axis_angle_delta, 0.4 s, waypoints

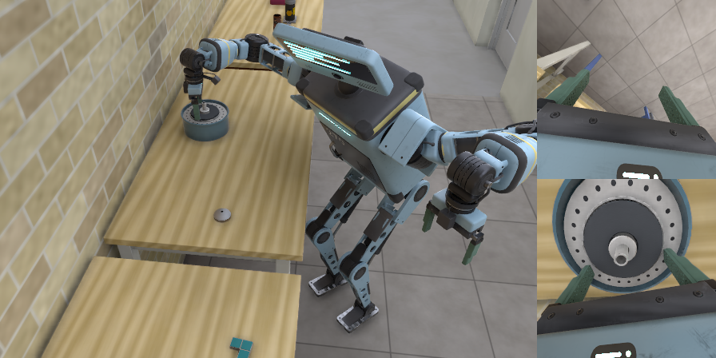R 414 -532 95, -1 0 -100, 50 86 -1, 110. L 288 557 256, 0 0 -100, 0 100 0, 110. Base. Camera 1036 963 1081, -41 -64 -65, -84 54 0

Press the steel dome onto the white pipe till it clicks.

right position: 1.1 2.6 5.7; rotation: 0.63 -0.67 0.40 0.1
left position: 0.0 0.0 0.0
